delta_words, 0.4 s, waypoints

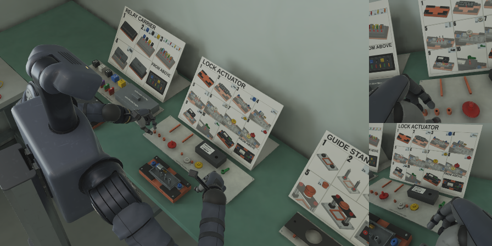R 49 1265 873, -46 81 36, 61 0 79, 14, tips 15 26 124, 15 67 125, 6 43 74, -10 40 66, -21 39 60. L -142 1312 1182, 44 89 -14, -46 8 -89, 6, tips 15 -32 125, 16 -62 125, 6 -44 74, -10 -40 66, -22 -39 59. Camera 1388, 0 73 68, 100 1 0

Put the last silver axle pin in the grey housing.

R right 0 open 1t500500500i500500500m500500500l500500500 L left 10 down 15 away 41 ccw 6 tipright 1t500500500i500501500m500500500r500500500l500500500
